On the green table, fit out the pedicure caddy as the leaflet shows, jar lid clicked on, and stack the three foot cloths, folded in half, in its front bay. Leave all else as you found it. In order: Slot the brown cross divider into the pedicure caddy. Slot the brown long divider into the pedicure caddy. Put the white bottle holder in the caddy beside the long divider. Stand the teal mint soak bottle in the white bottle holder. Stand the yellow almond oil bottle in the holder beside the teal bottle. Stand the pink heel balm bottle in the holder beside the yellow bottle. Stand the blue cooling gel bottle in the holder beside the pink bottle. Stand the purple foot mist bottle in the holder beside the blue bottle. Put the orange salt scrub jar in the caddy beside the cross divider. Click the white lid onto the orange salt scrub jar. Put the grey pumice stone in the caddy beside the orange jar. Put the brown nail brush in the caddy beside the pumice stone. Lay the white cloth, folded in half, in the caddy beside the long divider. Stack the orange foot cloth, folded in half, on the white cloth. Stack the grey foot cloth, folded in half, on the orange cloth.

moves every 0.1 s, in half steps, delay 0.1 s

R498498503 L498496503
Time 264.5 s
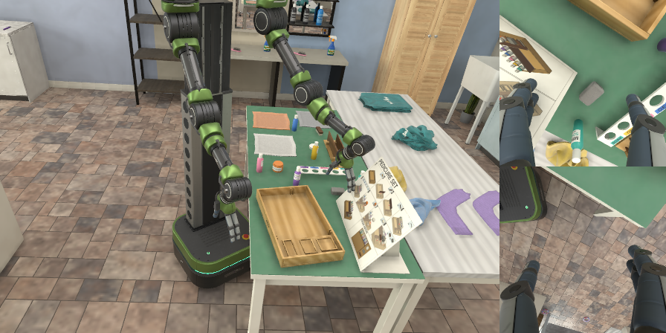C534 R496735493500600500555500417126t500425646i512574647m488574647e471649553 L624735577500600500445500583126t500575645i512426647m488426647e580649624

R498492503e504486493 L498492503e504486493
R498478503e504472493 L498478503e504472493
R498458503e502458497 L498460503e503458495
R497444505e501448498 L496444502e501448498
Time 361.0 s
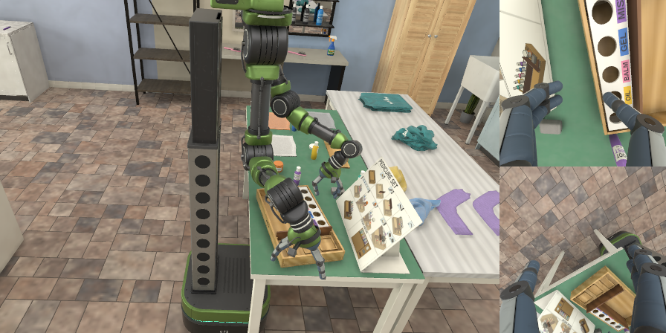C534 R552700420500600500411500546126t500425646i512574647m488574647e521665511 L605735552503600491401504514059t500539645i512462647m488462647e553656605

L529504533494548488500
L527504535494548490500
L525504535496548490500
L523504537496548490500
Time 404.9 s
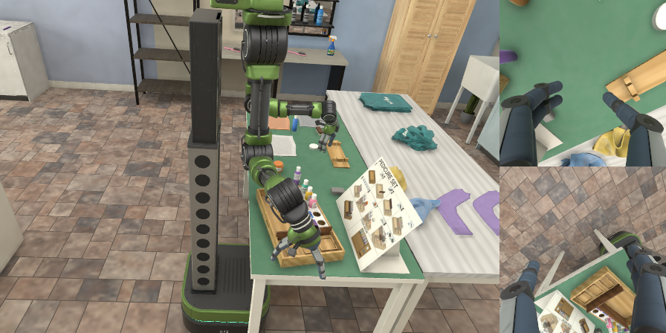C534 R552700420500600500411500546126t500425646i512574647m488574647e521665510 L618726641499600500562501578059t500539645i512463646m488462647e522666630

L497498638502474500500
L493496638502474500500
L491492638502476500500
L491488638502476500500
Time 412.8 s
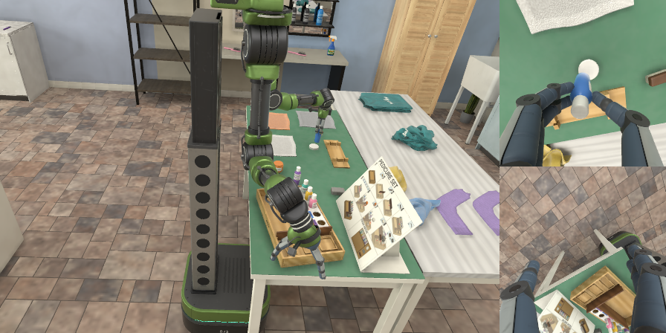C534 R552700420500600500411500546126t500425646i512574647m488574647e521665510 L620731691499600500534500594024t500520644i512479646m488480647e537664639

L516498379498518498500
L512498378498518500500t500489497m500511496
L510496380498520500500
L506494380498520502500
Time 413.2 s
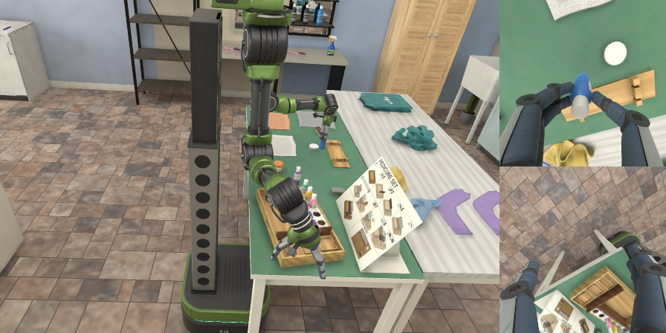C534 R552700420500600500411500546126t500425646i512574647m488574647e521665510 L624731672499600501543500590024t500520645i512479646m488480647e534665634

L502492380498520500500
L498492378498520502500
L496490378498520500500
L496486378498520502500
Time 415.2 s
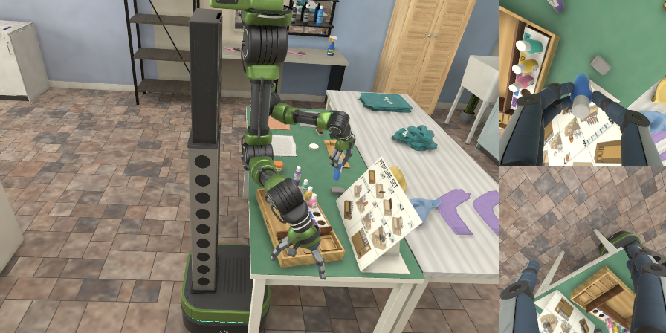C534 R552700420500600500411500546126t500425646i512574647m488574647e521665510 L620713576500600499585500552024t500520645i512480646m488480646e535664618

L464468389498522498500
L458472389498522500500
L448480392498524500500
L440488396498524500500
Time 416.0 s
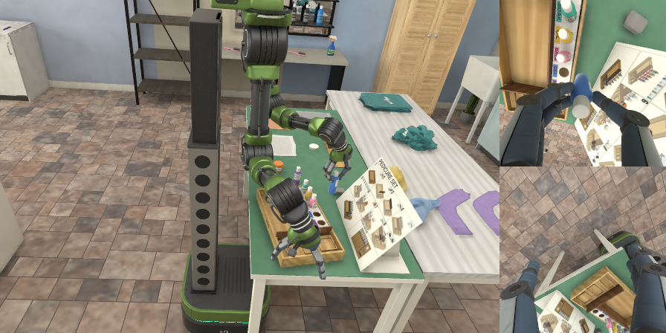C534 R552700420500600500411500546126t500425646i512574647m488574647e521665511 L605708541500600498596500529024t500521645i512480646m488480646e537661606

L437560466502516504500
L455568482
L476568493
L488564498
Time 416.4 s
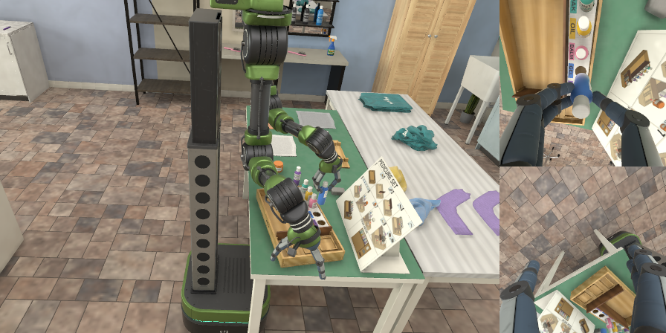C534 R552700420500600500411500546126t500425646i512574647m488574647e521665511 L595716534498600499598502521024t500521645i512480646m488480646e534661605

L496556502
L498546502
L498534502
hold
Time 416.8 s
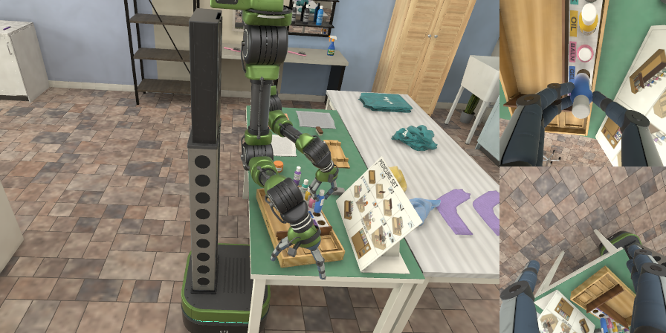C534 R552700420500600500411500546126t500425646i512574647m488574647e521665511 L593726534498600500598502520024t500521645i512480646m488480646e534661605

hold
hold
hold
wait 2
L498498504
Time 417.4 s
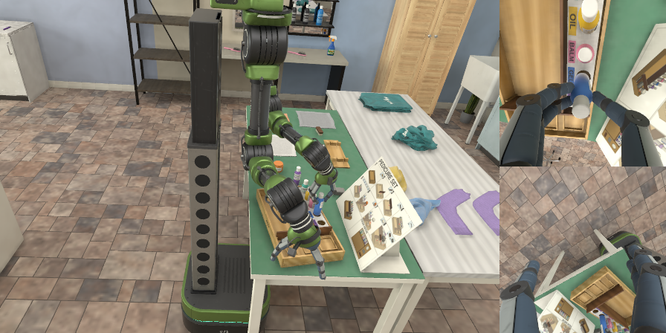C534 R552700420500600500411500546126t500425646i512574647m488574647e521665511 L593729533498600499598502520024t500521645i512480646m488480646e534661605

hold
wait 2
L498502504
L498504504500500498500
L498506504
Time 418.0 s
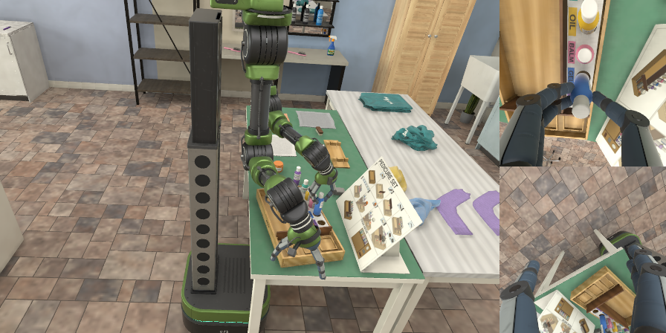C534 R552700420500600500411500546126t500425646i512574647m488574647e521665511 L593729534498600499598502520024t500521645i512480646m488480646e534661605

L498506504500500496500
hold
L498502502
hold
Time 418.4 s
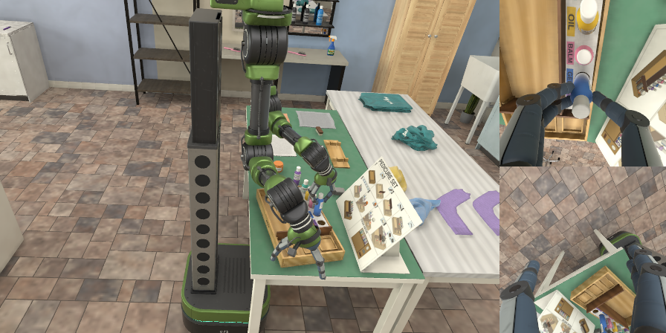C534 R552700420500600500411500546126t500425646i512574647m488574647e521665511 L593730534499600499598501520024t500521645i512480646m488480646e534661605

hold
hold
L498502502
L498506502
L498510502
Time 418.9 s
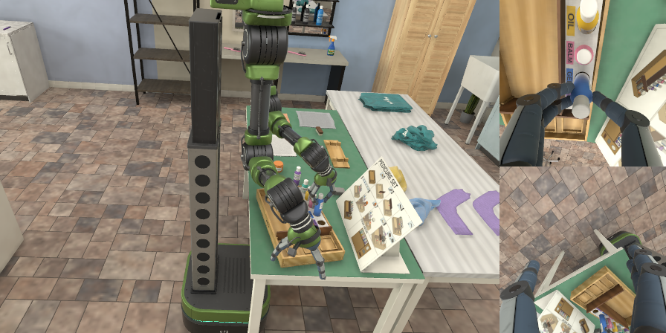C534 R552700420500600500411500546126t500425646i512574647m488574647e521665511 L593731534500600499598501520024t500521645i512480646m488480646e534661605

L498512502
L498518502
L498522502
L498526502
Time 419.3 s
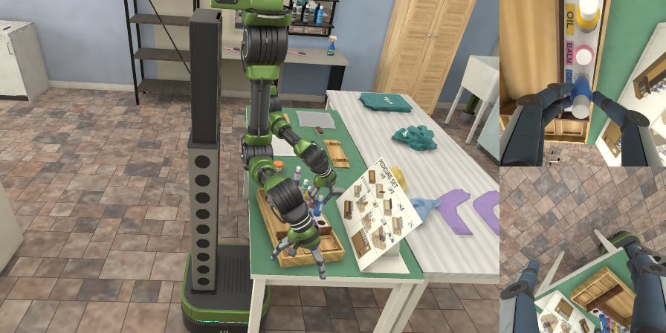C534 R552700420500600500411500546126t500425646i512574647m488574647e521665511 L594733534500600499598501520024t500521645i512480646m488480646e534661605

L498530502
L498530502
L498530502
L498526502
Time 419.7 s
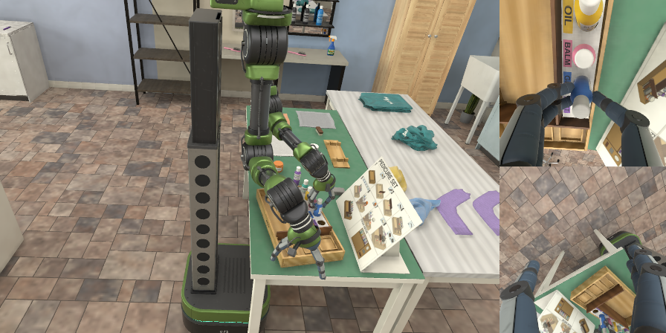C534 R552700420500600500411500546126t500425646i512574647m488574647e521665511 L594738534500600499598501520024t500521645i512480646m488480646e535661604

L498520502
hold
hold
hold
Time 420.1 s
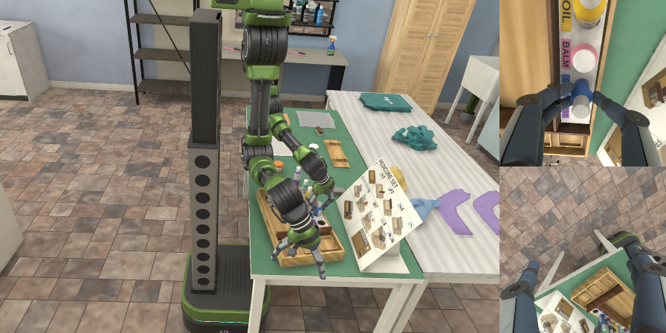C534 R552700420500600500411500546126t500425646i512574647m488574647e521665511 L593741534500600499598501520024t500521645i512480646m488480646e535660603

hold
Lt500492497i500507498m500508497
Lt500497499i500502499m500503499
Lt500501500i500499500m500499500
Lt500502500i500498500m500498500
Lt500503500i500497500m500497500
Lt500504500i500496500m500496500
Lt500507500i500493500m500493500
Li500495500
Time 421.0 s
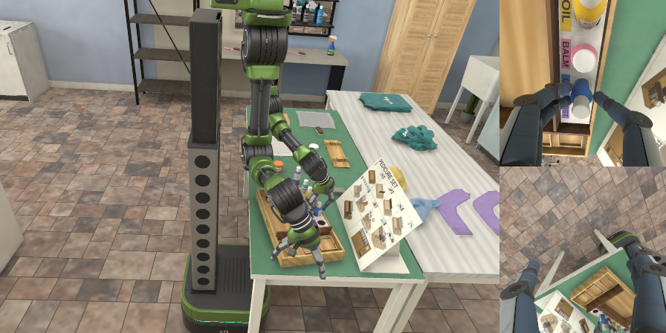C534 R552700420500600500411500546126t500425646i512574647m488574647e521665511 L594741534500600499598501520032t500525645i512476646m488476646e535660603

hold
hold
Li500499500
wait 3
L498482502t500509500i500491500m500491500
L498464502
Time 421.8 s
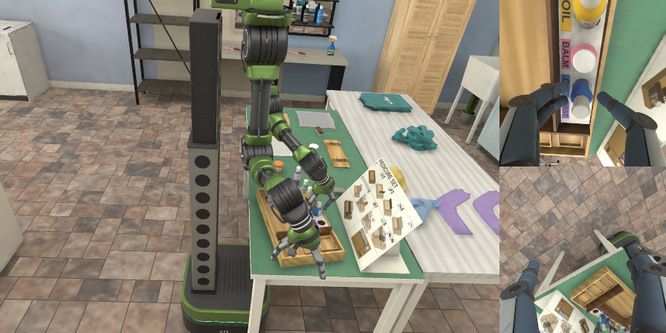C534 R552700420500600500411500546126t500425646i512574647m488574647e521665511 L593741534500600499598501520042t500530645i512471646m488471646e535660603

L498440502
L498422504
L497404516502500500500
L495398534502498500500
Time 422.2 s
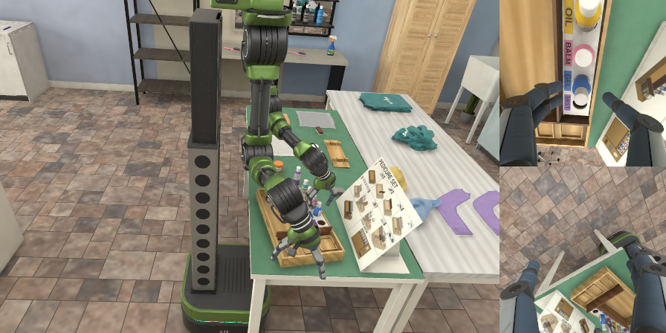C534 R552700420500600500411500546126t500425646i512574647m488574647e521665511 L594734534500600499598500520059t500538645i512463646m488463646e534661605

L492410566
L487436596
L484470621500496500500
L483498633
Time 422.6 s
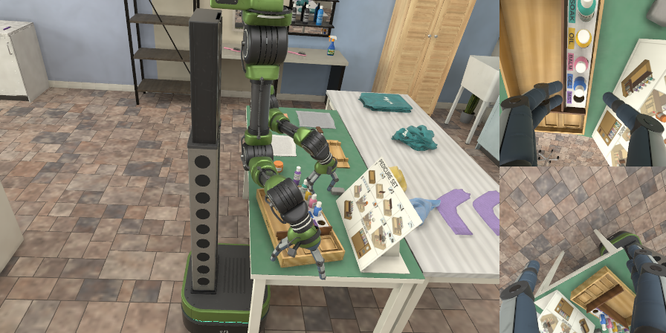C534 R552700420500600500411500546126t500425646i512574647m488574647e521665511 L593719542500600500598500521059t500539645i512463646m488463646e530664613

L483512639
L481512639502498500500
L475504639502496500500
L471496637
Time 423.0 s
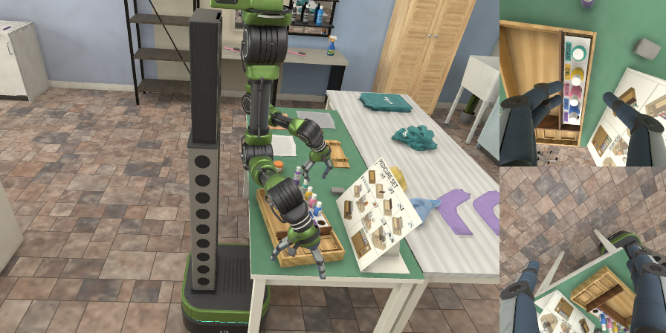C534 R552700420500600500411500546126t500425646i512574647m488574647e521665510 L590720563500600499597500522059t500539645i512463646m488463646e521666628

L463492635500496500500
L459492634500496500500
L458508626500496500500
L462528613
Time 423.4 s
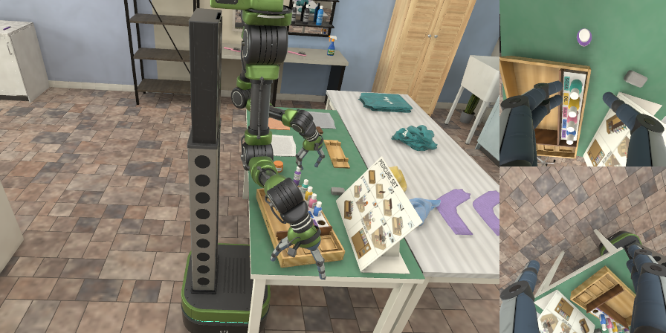C534 R552700420500600500411500546126t500425646i512574647m488574647e521665510 L586719585500600499597501524059t500539645i512463646m488463646e508664642

L469554591502496500500
L478570565
L487580538
L493580520
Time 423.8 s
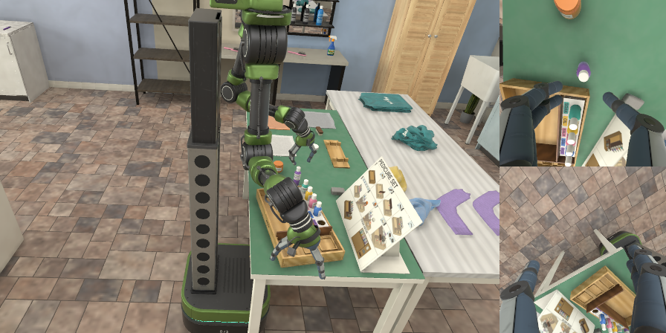C534 R552700420500600500411500546126t500425646i512574647m488574647e521665510 L580726601499600500596501526059t500539645i512463646m488463646e496661648

L496574508500500498500
L498566502
L498554502
L498542502
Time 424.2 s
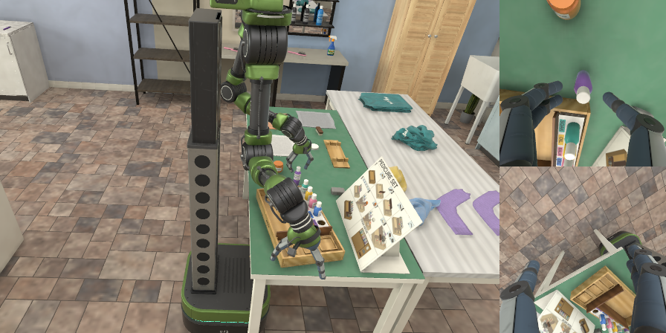C534 R552700420500600500411500546126t500425646i512574647m488574647e521665510 L580738603500600500596500527059t500539645i512463646m488463646e495661648

L498526502
L498514502
hold
hold
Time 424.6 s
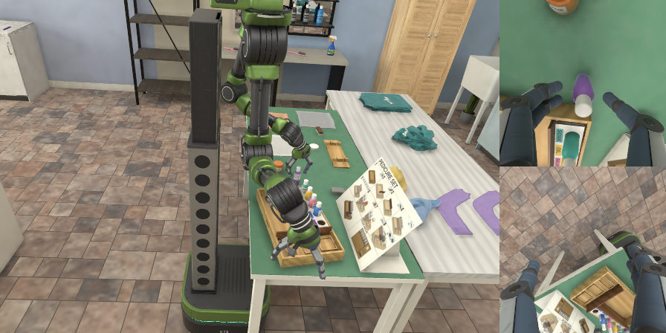C534 R552700420500600500411500546126t500425646i512574647m488574647e521665510 L580743603500600500596500527059t500539645i512463646m488463646e496662647

hold
L500500502t500496500i500504500m500504500
Lt500495500i500505500m500505500
L502502502
Lt500495500i500505500m500505500
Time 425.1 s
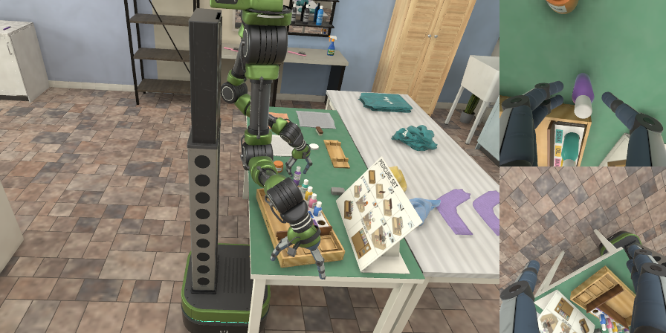C534 R552700420500600500411500546126t500425646i512574647m488574647e521665510 L580744603500600500596500527055t500536645i512465646m488465646e496662647

Lt500495500i500505500m500505500
L500500500t500495500m500505500
Lt500495500i500504500m500505500
Lt500495500i500505500m500505500
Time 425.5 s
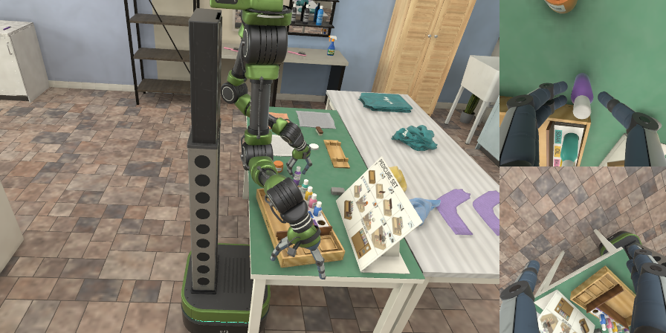C534 R552700420500600500411500546126t500425646i512574647m488574647e521665510 L580744603500600500596500527044t500531645i512470646m488470646e497662647

Lt500495500m500505500
Lt500495500i500504500m500505500
Lt500496500i500504500m500505500
Lt500496500i500504500m500505500
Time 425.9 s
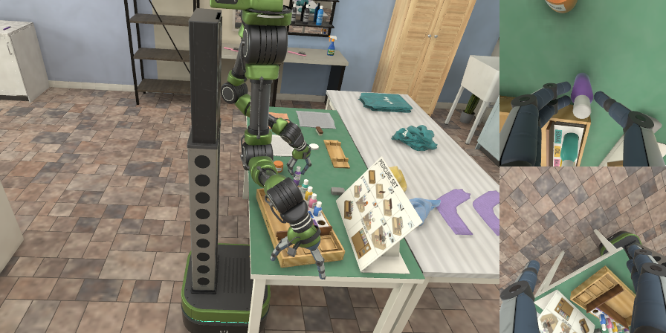C534 R552700420500600500411500546126t500425646i512574647m488574647e521665510 L580744603500600500596500527033t500525645i512475646m488476646e497662647

Lt500496500i500504500m500505500
Lt500496500i500504500m500505500
Lt500501500i500504500m500499500
Lt500497499i500501500m500502499
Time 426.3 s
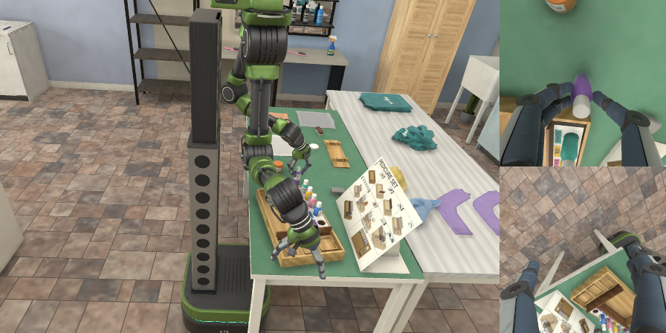C534 R552700420500600500411500546126t500425646i512574647m488574647e521665510 L580744603500600500596500527026t500522646i512479647m488480647e497662647

Lt500492497i500504498m500506498
Lt500487495i500507497m500509497
Lt500491497i500506498m500507498
Lm500507498
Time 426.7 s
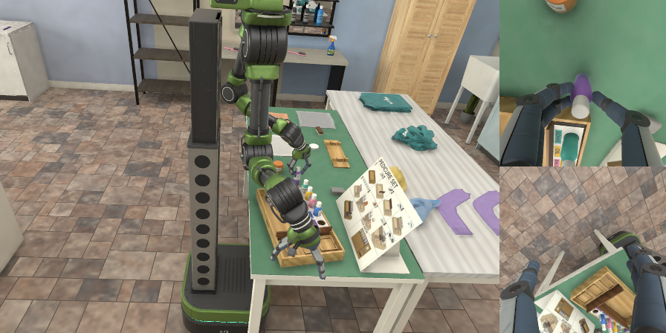C534 R552700420500600500411500546126t500425646i512574647m488574647e521665510 L580744603500600500596500527024t500520645i512479646m488480646e497662647

L498490502i500507498m500508498
L498474502t500492498
L504454500502498500500
L514438496t500491497
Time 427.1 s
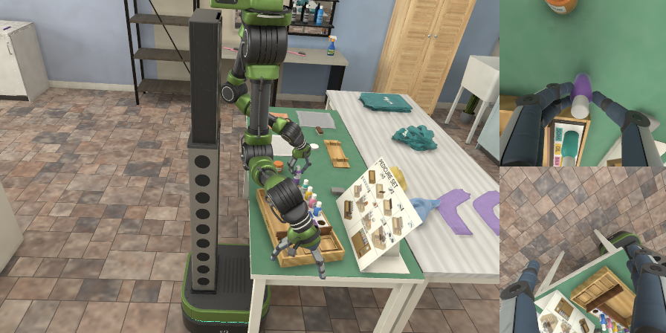C534 R552700420500600500411500546126t500425646i512574647m488574647e521665510 L580742603500600500596500527024t500521645i512479646m488480646e496662647

L531428485502498500500
L551424472502498500500t500490497i500508498m500509497
L565426456t500489497i500509498m500510497
L574432443502498498500t500489496i500509497
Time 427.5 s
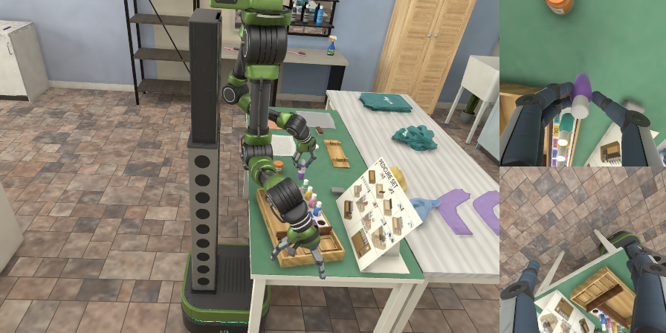C534 R552700420500600500411500546126t500425646i512574647m488574647e521665510 L586731600500600501596499528024t500520645i512479646m488480647e498662646

L574440429500498498500
L569446420
L561452410498502500500
L553456402
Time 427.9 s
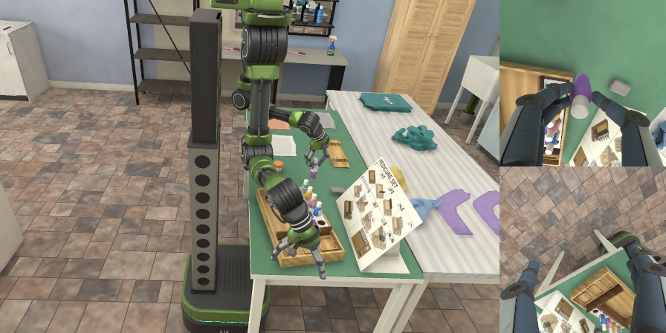C534 R552700420500600500411500546126t500425646i512574647m488574647e521665510 L597721589501600501596499529024t500520645i512479646m488480646e510665637

L542462396498504500500
L532466391498504500500
L520468387498504502500
L512470386498504502500
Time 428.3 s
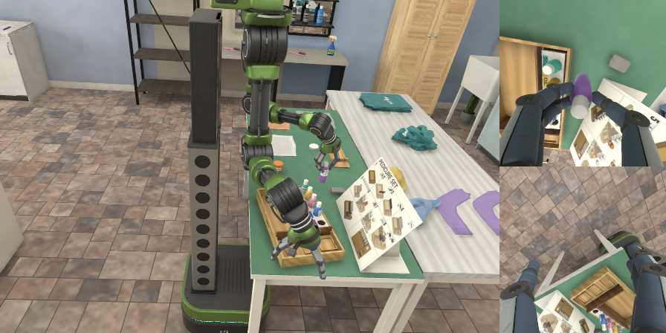C534 R552700420500600500411500546126t500425646i512574647m488574647e521665510 L604716572501600501596499527024t500520644i512479646m488480646e523666627

L504470384498506502500
L496468384
L492466386498506500500
L488464386
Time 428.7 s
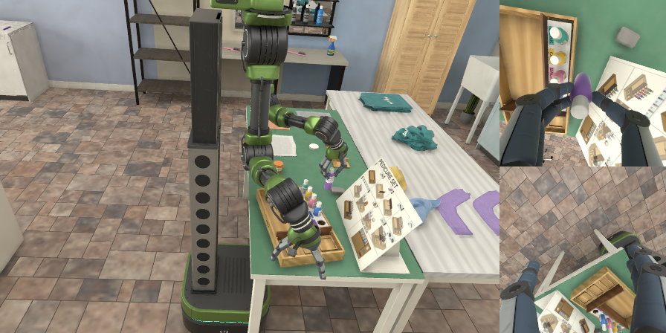C534 R552700420500600500411500546126t500425646i512574647m488574647e521665510 L605711553500600500597500524024t500520644i512479646m488480646e532664616

L484464386496504498500
L480466387496504498500
L472482391496506500500
L464504397
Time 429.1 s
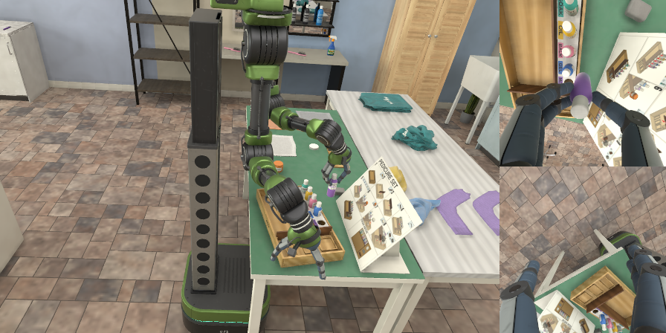C534 R552700420500600500411500546126t500425646i512574647m488574647e521665511 L603706534501600499598500522024t500520644i512479646m488480646e537660604

L461532417498504502500
L462556445500502504500
L469572473
L480578491
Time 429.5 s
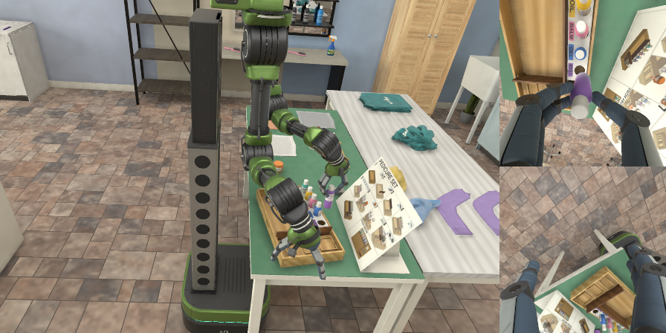C534 R552700420500600500411500546126t500425646i512574647m488574647e521665511 L598711521499600499598501520024t500520644i512479646m488480646e539657595

L488574500
L494566502t500490497i500510497m500511496
L496556502
L498546502
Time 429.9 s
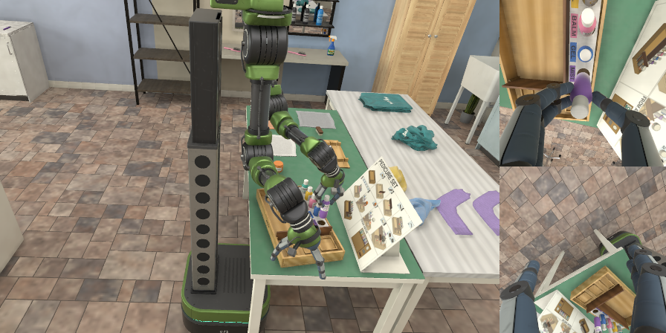C534 R552700420500600500411500546126t500425646i512574647m488574647e521665511 L596723521498600499598502520024t500520645i512479646m488480646e539656593

L498532502500500500500
L498518502
hold
hold
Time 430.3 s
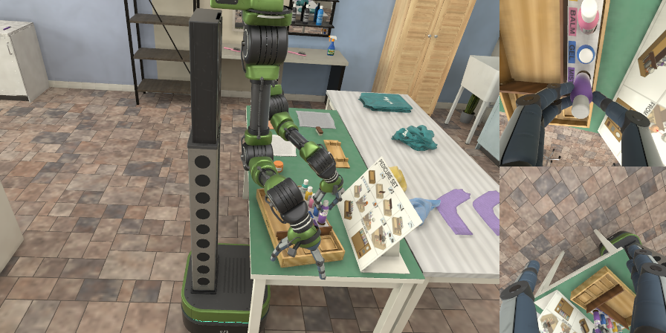C534 R552700420500600500411500546126t500425646i512574647m488574647e521665511 L596729521498600499598502520024t500521645i512479646m488480646e539656593

hold
L498500502
L500502502
L500504502
L500506504
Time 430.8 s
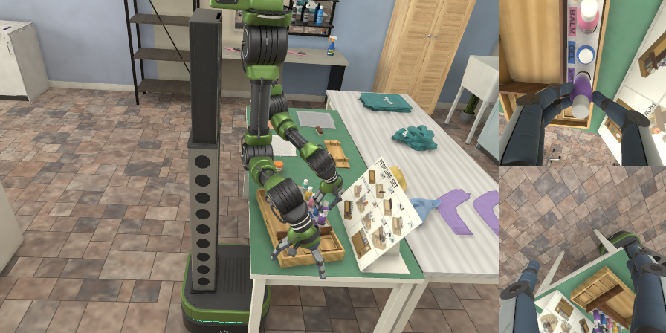C534 R552700420500600500411500546126t500425646i512574647m488574647e521665511 L596729521498600499598502520024t500521645i512479646m488480646e540656592

L500508504
L498510504
L498510502
L498510502
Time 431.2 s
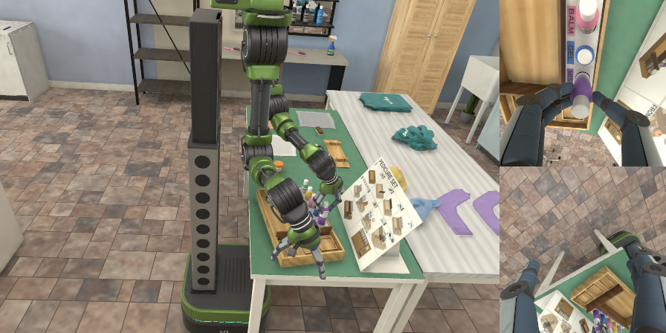C534 R552700420500600500411500546126t500425646i512574647m488574647e521665511 L596731521498600499598502520024t500521645i512479646m488480646e540655592

L498514500
L498518502
L498526502
L498530502
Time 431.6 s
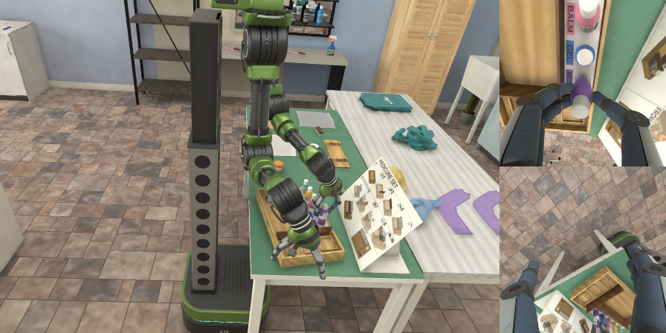C534 R552700420500600500411500546126t500425646i512574647m488574647e521665511 L596734521498600499598502520024t500521645i512479646m488480646e540655591

L498532502
L498530502
L498528502
L498524502
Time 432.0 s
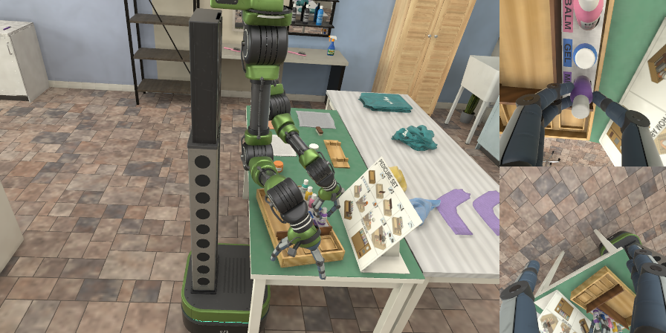C534 R552700420500600500411500546126t500425646i512574647m488574647e521665511 L596739521498600499598502520024t500521645i512479646m488480646e541654590

hold
L498506502
hold
hold
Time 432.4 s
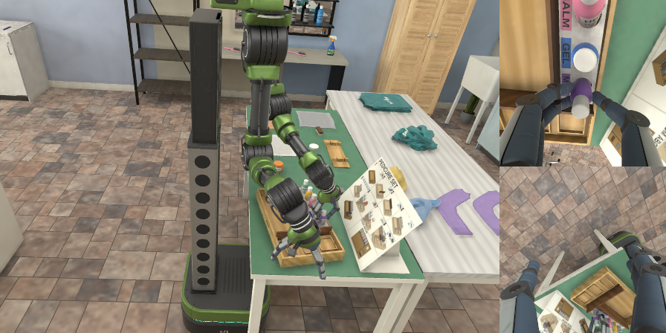C534 R552700420500600500411500546126t500425646i512574647m488574647e521665511 L596742521498600499598502520024t500521645i512479646m488480646e542653589

hold
Lt500495499i500505499m500505499
Lt500499500i500501500m500501500
Lt500501500i500498500m500498500
Lt500503500i500497500m500497500
Lt500504500i500496500m500496500
Lt500507500i500493500m500493500
Li500495500
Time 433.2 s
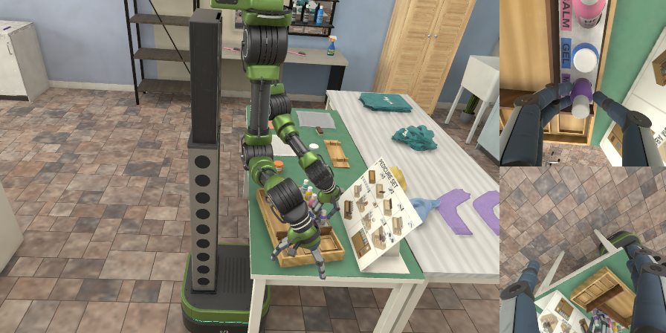C534 R552700420500600500411500546126t500425646i512574647m488574647e521665511 L596742521498600499598502520030t500524645i512477646m488477647e542653589

hold
Lt500502500
Li500499500m500499500
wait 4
L498482502t500509500i500492500m500491500
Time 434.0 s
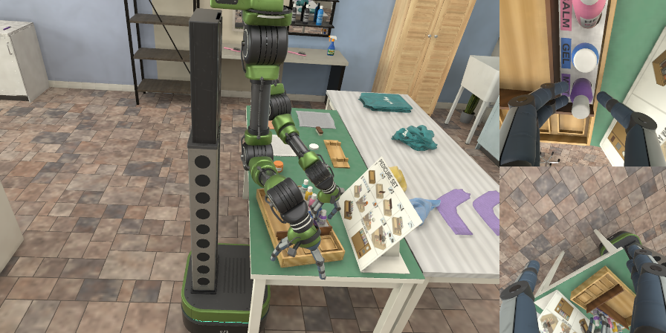C534 R552700420500600500411500546126t500425646i512574647m488574647e521665511 L596742521498600499598502520041t500530645i512471646m488471647e542653589

L498462502t500517500i500483500m500483500
L498438502t500522500i500478500m500478500
L496422506m500483500
L495408522
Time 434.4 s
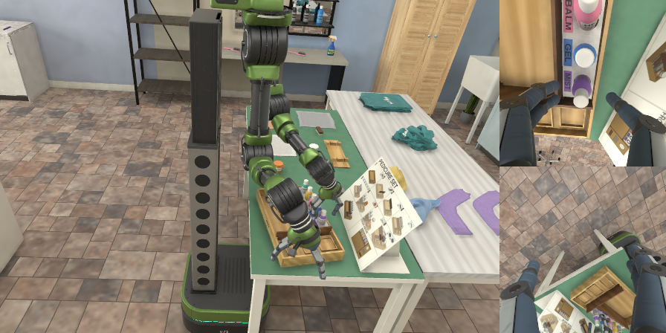C534 R552700420500600500411500546126t500425646i512574647m488574647e521665511 L596735521498600499598502520076t500547646i512454647m488455647e541654590

L494402544
L495412578502498500500
L496430606
L498454626
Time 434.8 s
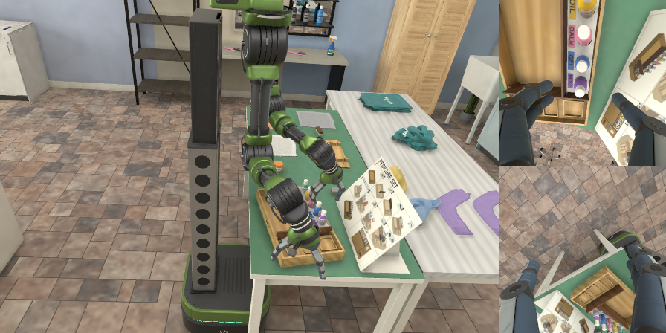C534 R552700420500600500411500546126t500425646i512574647m488574647e521665511 L596721528499600499598502520087t500553645i512449646m488448647e537659598

L501472636
L503488642502498500500
L503500642
L499508642502498500500
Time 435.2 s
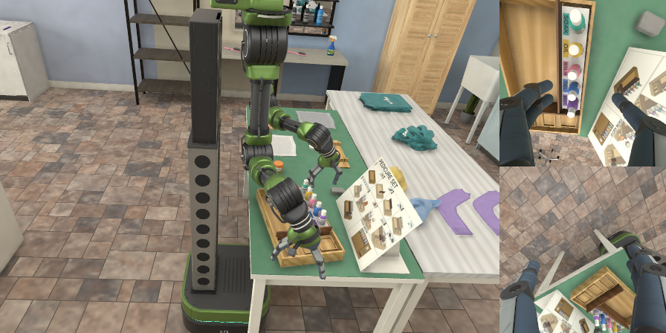C534 R552700420500600500411500546126t500425646i512574647m488574647e521665511 L597716549498600499598502521087t500553645i512448646m488448647e531664614

L493514642502496500500
L487516643500496498500
L481518641500494498500
L473518639500494496500
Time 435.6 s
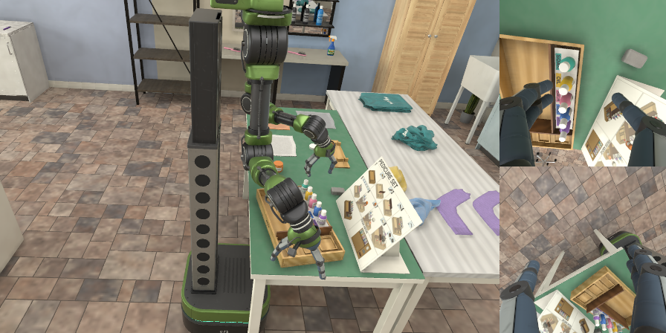C534 R552700420500600500411500546126t500425646i512574647m488574647e521665510 L596719572498600499597502523087t500553645i512448646m488448647e521666628

L465514637500492496500
L455510634500490496500
L449506632500490498500
L440500628500488500500
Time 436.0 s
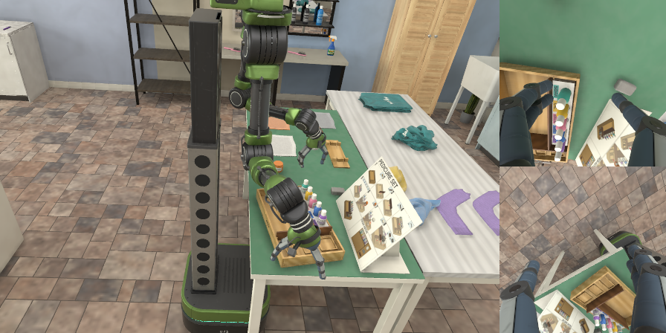C534 R552700420500600500411500546126t500425646i512574647m488574647e521665510 L591721593500600499596500527087t500553645i512448646m488448647e507665640

L432494624500486500500
L428488617500486500500
L426484607502486502500
L427482595502486502500
